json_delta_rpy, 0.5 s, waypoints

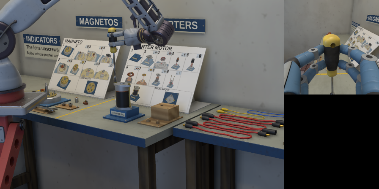R 645 -302 332, 50 86 -14, 86 -50 1, 25, tips 19 -20 145, 18 21 146, -18 20 146, -18 -18 145. Base. Camera -1269 -725 573, 96 16 -24, 15 -99 -4

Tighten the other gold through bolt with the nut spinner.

{"arm": {"position": {"x": -2.3, "y": 1.7, "z": 0.0}, "rotation": {"roll": 0.1, "pitch": -0.1, "yaw": -21.5}, "grip": 0.09, "thumb": {"thumb_x": 0.0, "thumb_y": 30.0, "thumb_z": -14.0}, "index": {"index_x": 0.0, "index_y": -45.9, "index_z": -30.9}, "middle": {"middle_x": -1.0, "middle_y": -42.9, "middle_z": -25.0}, "ring": {"ring_x": -1.0, "ring_y": 42.0, "ring_z": -27.9}}, "base": {"forward": -0.1, "left": -0.1, "turn_left": 0.0}}
